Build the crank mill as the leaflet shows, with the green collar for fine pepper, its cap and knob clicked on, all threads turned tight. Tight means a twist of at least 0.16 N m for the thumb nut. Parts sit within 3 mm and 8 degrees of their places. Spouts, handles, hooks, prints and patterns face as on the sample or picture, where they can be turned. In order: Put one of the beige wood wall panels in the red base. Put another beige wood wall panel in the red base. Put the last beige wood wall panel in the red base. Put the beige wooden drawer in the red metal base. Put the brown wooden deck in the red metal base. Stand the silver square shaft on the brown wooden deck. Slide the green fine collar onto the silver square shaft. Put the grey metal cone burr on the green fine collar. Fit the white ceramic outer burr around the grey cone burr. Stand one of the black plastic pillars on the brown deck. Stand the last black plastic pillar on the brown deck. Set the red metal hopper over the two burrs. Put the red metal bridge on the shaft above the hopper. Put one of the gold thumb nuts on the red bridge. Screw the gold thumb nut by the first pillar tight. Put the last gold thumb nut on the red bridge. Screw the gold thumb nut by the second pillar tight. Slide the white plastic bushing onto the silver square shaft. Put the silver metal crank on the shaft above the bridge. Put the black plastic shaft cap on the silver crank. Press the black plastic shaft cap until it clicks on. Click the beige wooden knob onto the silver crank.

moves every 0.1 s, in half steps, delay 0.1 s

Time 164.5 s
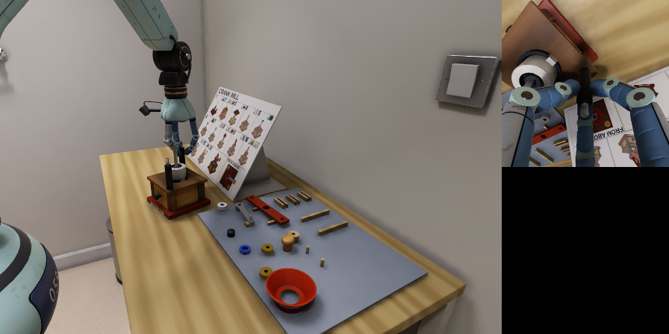C522 R452571452503600500548498588014t500484646i513507646m488507647e424450391

Rt500493500i506504500m493504500
Rt500496500m495503500
hold
hold
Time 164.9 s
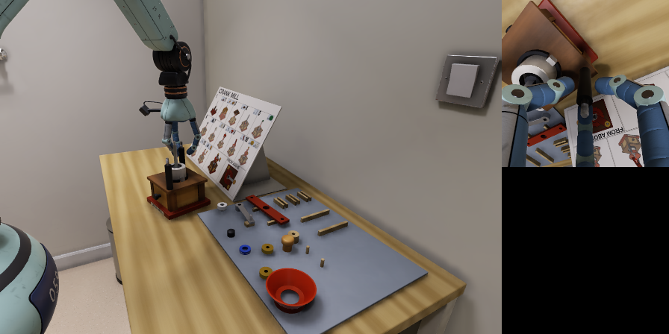C522 R452571452503600500548498588028t500477646i519511646m481511646e424450391

hold
R500484500t500487500i511507500m489507500
R500464500t500475500i522513500m479513500
R499438498t500470500i527515500m474515500
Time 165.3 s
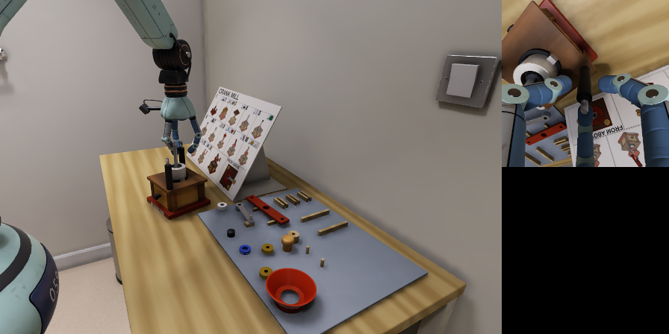C522 R452568452503600500548498588041t500471646i524514646m476514647e424450391

R501420496t500479500
R512414482500502500500i511506500
R525422462501504502500
R540454437501506502500m498501500
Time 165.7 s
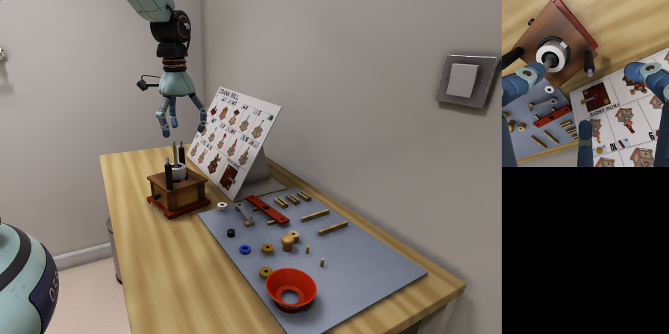C522 R454552449503600501549498587092t500445646i547527646m454527647e421443383

R555486420498508501500
R561508412498508501500
R559520413500508500500
R557526414500508500500
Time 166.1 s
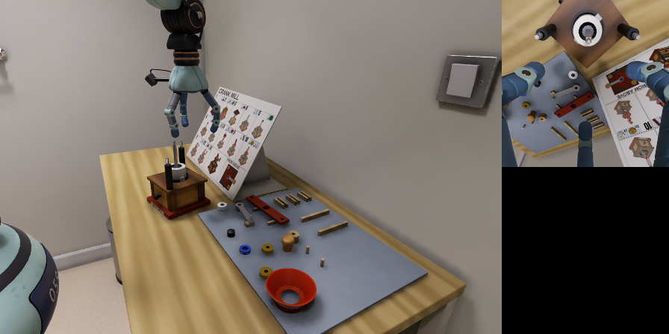C522 R465549432502600501554498584094t500445646i548527647m453527647e423438372

R557530414498510501500
R557532414498510501500
R557534414500508500500
R557534415500508500500
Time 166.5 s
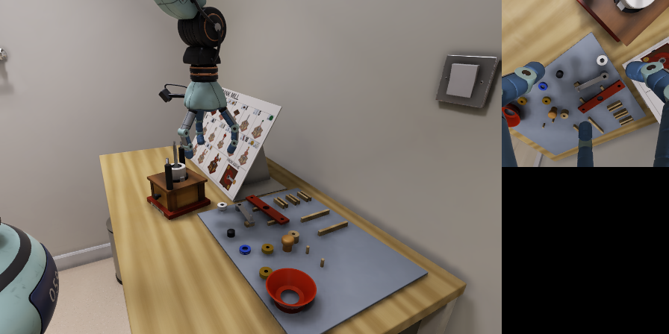C522 R477556413502600501559499580094t500445646i548527647m453527647e428437366

R557536415498510501500
R555536416498510501500
R555536416498508501500
R557538415500508500500
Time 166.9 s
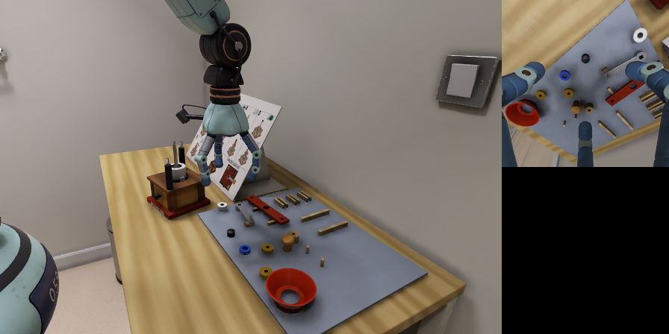C522 R490563394501600500565499576094t500445646i548527647m453527647e436439361

R555538416499508498500
R555538416499508498500
R556538418498508501500
R555540416498510501500
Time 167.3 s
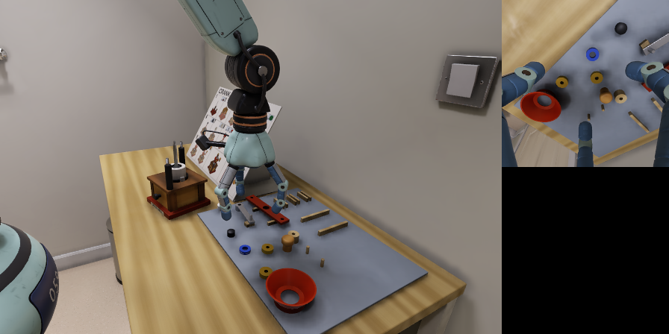C522 R502572376500600501569499572094t500445646i548527647m453527647e446443356

R556540418500510500500
R555542420500508500500
R550544426499508498500
R541542439499506498500
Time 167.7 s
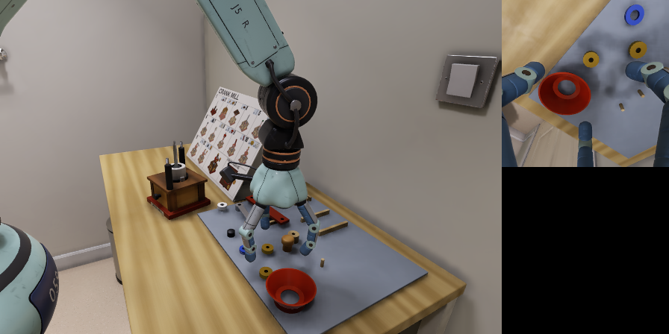C522 R513581358499600501574500568094t500445646i548527647m453527647e457450349

R530536452
R519530470498502501500
R510522485
R503512497499500498500
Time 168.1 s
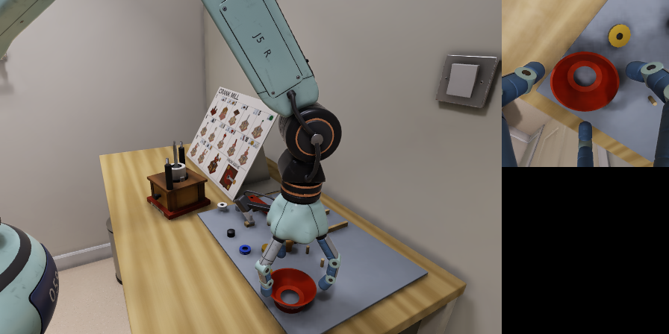C522 R519588349499600500575500566094t500445646i548527647m453527647e465457344

R500504500
hold
hold
R500508500
R500516500
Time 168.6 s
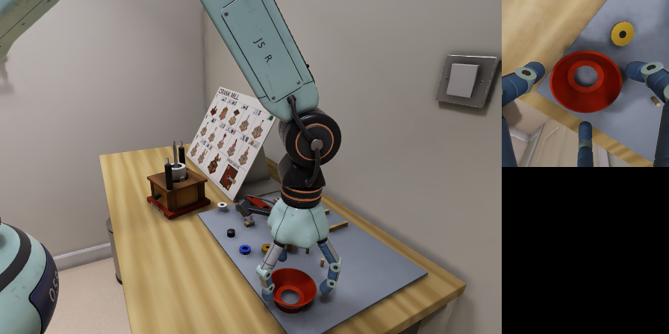C522 R520589348500600500575500566094t500445646i548527647m453527647e466458344

R500524500
R500528500
R501522502
R500514500
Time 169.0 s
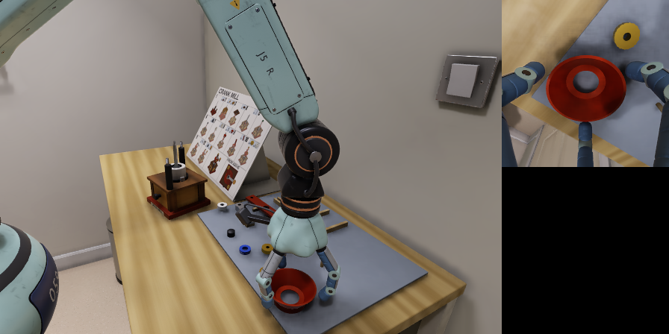C522 R520594348500600500575500566094t500445646i548527647m453527647e468461344

R500508500
hold
hold
hold
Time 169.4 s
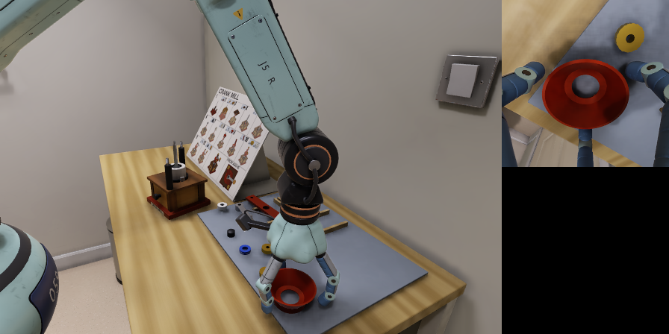C522 R520596349500600500575500566094t500445646i548527647m453527647e469462345

Rt500506500i496498500m504498500
hold
Ri496498500m504498500
Rt500505500i496498500m504497500
Rt500505500i496498500m504497500
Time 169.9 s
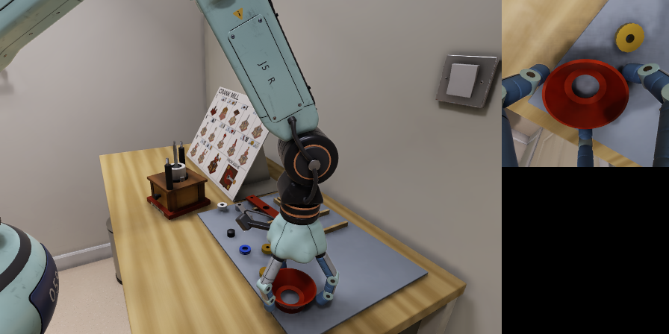C522 R520596349500600500575500566085t500450646i544525647m456525647e469462345

Rt500505500i496498500m504497500
Rt500505500i496498500m504498500
Rt500505500i496498500m505498500
Rt500501500i496497500m505498500
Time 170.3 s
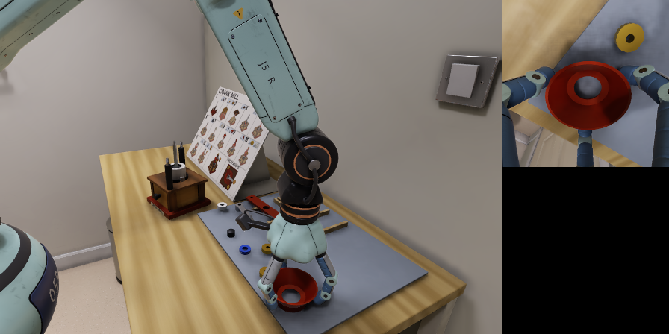C522 R520596349500600500575500566074t500457646i540523647m461522647e469462345

Rt500501500i498498500m502499500
Rt500503499i495497499m504497499
hold
hold
Rt500503500
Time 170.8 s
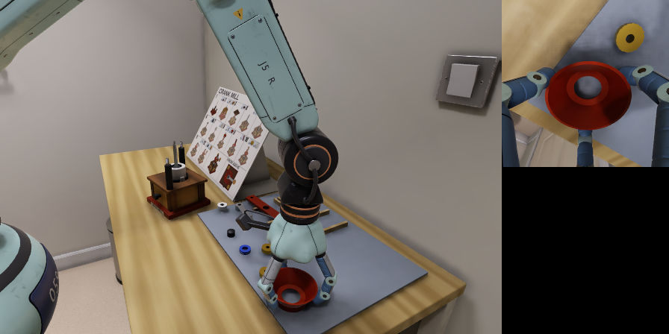C522 R520596349500600500575500566072t500457646i539523646m462522647e469462345

hold
Ri497498500
hold
R498492501
R497478503
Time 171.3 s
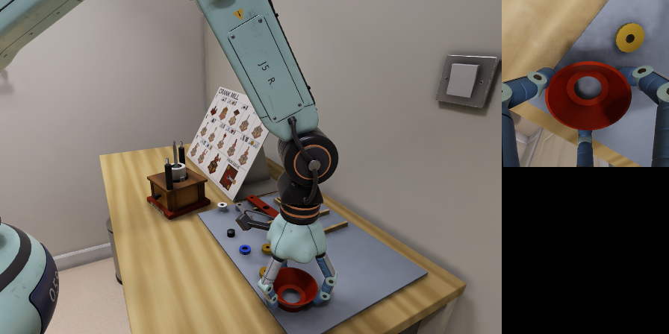C522 R520596349500600500575500566072t500457646i539523647m462522646e469462345

R487462514500498500500
R476448532500496500500
R462440550500494500500
R451444562500492500500
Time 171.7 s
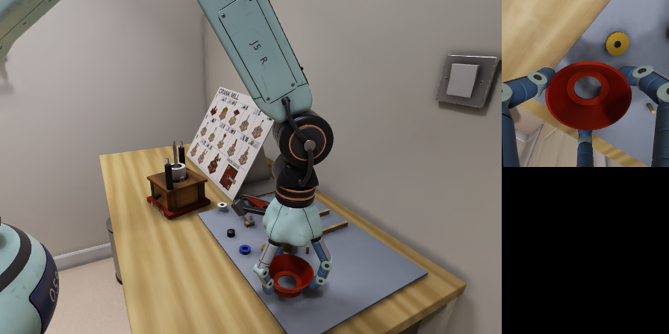C522 R517589352500600500574500567072t500457646i539523647m462522646e464457346

R446448567501492502500
R443450570501492502500
R441452572501490502500
R441456572501490502500
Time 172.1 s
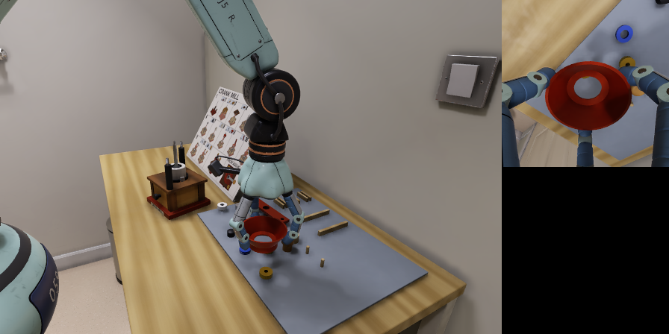C522 R506577366500600500570500571072t500457646i539523647m462522646e452447352

R441458572501492502500
R442458574500492500500
R442460574500490500500
R440460575502490501500
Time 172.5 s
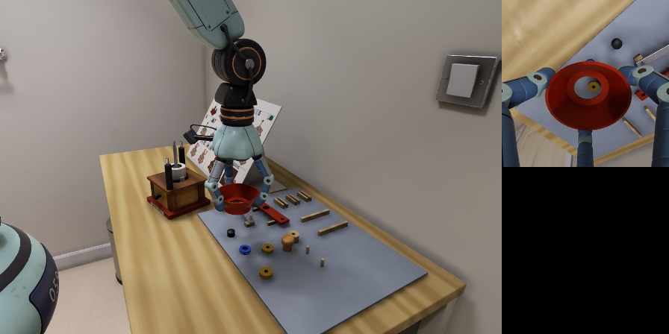C522 R493567382500600500565500576072t500457646i539523647m462522646e440440357

R440462575502492501500
R440462575501492502500
R440462577501490502500
R440462577501490502500
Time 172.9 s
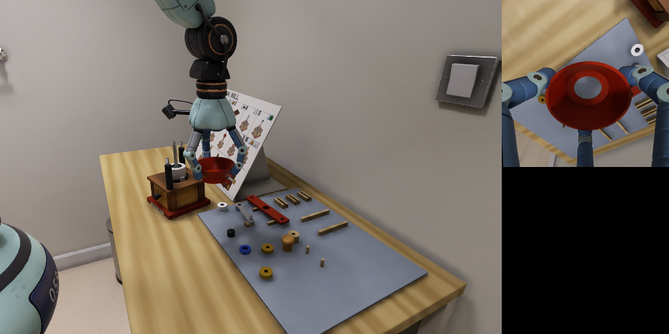C522 R480559399500600500560500580072t500457646i539523647m462522646e430436360

R440464575501492502500
R440464575502492501500
R440466575502490499500
R439468577502490499500i496497500m504498500
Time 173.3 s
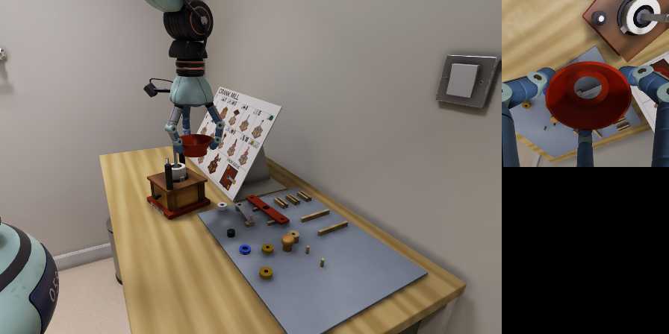C522 R467551415500600500555500584072t500457646i539523647m462522646e423434363

R440480577501492502500
R444496574501494502500
R457526556
R482564524
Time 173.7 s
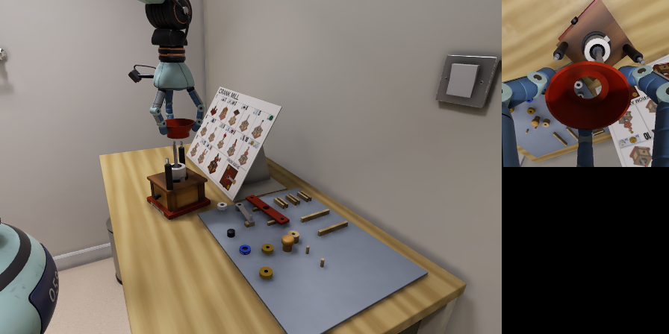C522 R454547432500600500549500587072t500457646i539523647m462522647e419435369

R497580505
R502572499
R501554498
R499534498
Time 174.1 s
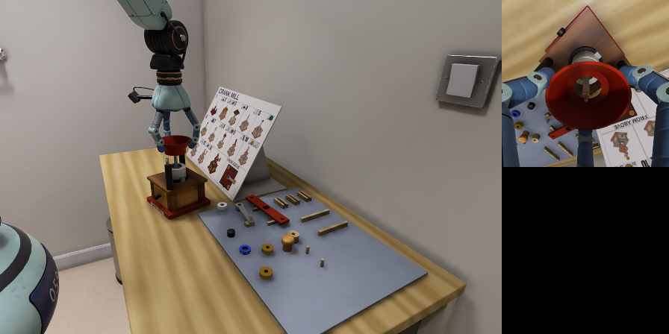C522 R451562435500600501549500587072t500457646i539523647m462522647e422440378

R499518498
hold
hold
R500500500
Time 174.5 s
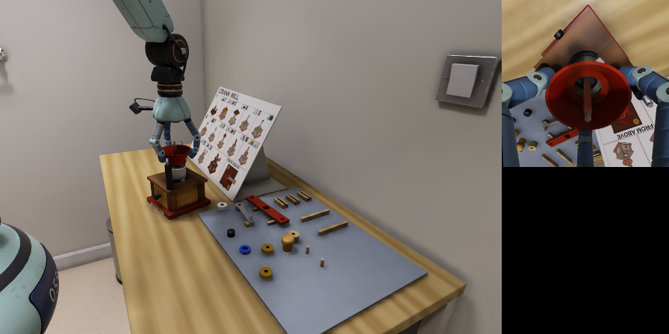C522 R451566435500600501549499587072t500457646i539523647m462522647e423442380

hold
R500502500
R500506500
R499510498
R499510498
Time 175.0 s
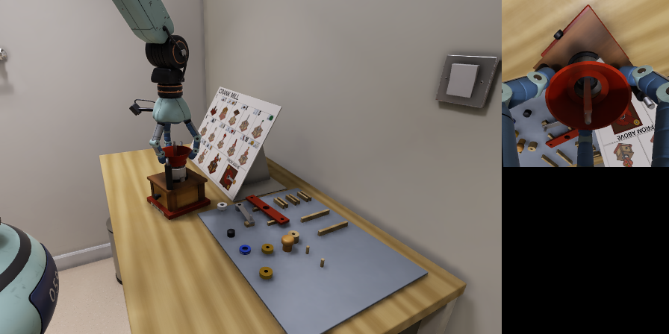C522 R451567435500600501549499587072t500457646i539523647m462522647e424442380

R500510500
R500508500
R500508500
R500508500
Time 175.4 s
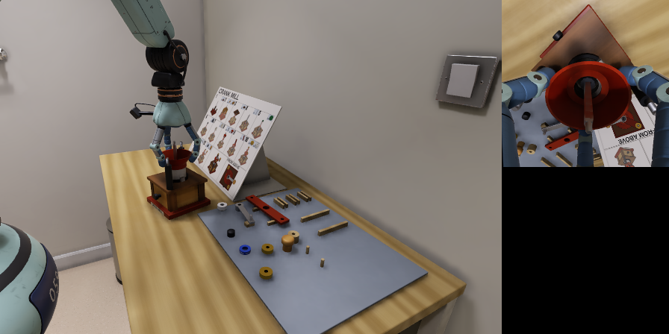C522 R451570435500600501549499587072t500457646i539523647m462522647e424443381

R500508500
R500506500
hold
hold
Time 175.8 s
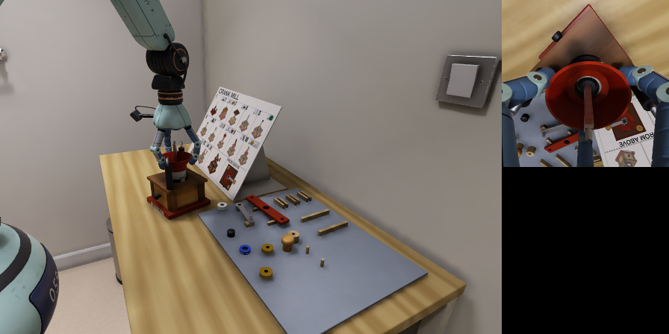C522 R451571435500600501549499587072t500457646i539523647m462522647e425444382

Ri496497499m503497499
Rt500499501i499499500m500499500
Rt500487503i508504502m491505502
Rt500473503i522512503m478513503
Rt500466500i525515501m474516501
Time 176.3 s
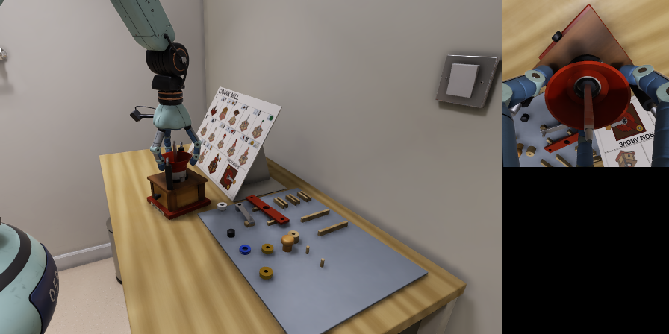C522 R451571435500600501549499587084t500450649i543525648m457524648e425444382

Rt500477498i523514497m476514497
Rt500488498
Rt500494498m493504498
Rt500495498
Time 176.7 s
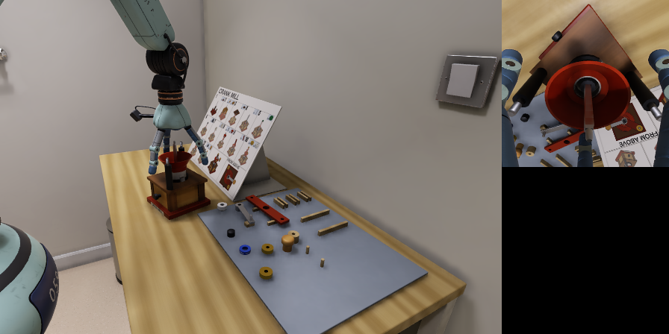C522 R451571435500600501549499587142t500420648i569540647m431540647e425444382

hold
R500498500t500499499
R500486500t500501500
R500476500
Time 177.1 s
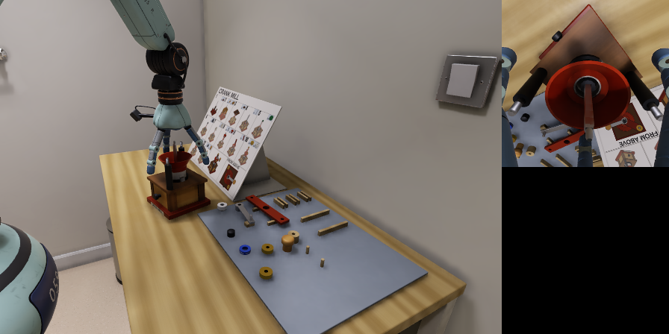C522 R451571435500600501549499587142t500417646i570541646m429541647e425444382

R500472500
R500474500
R500486500
hold
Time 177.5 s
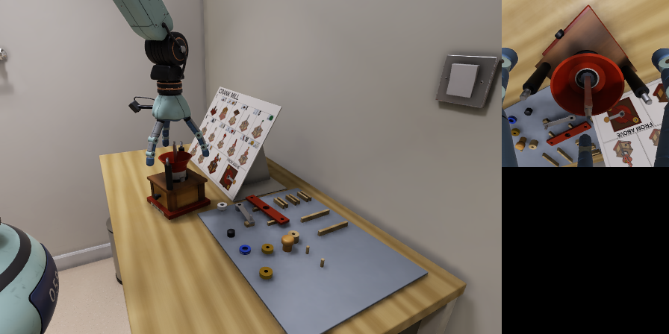C522 R451565435500600501549499587142t500418646i570541646m429541647e423441379

hold
R500484500t500508500i492496500m507496500
R500464500t500513500i489494500m510494500
R502438499t500512500i490494500m509495499
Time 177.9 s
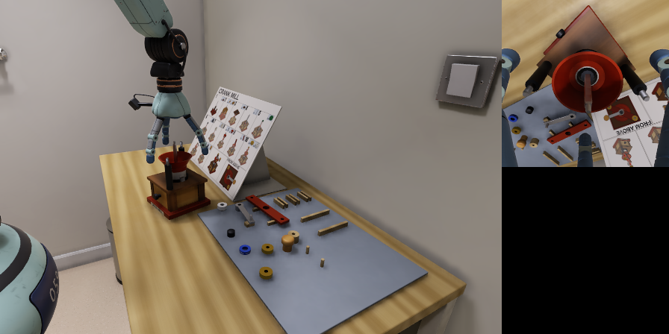C522 R451563435500600501549499587138t500422647i566538647m433538647e423441378

R510424497500502500500t500509500i491494500m509495499
R539430491500508500500t500506500i490494500m509495500
R571452486500514500500t500505500i490494500m510494500
R593484484500516500500t500505500i490494500m511494500
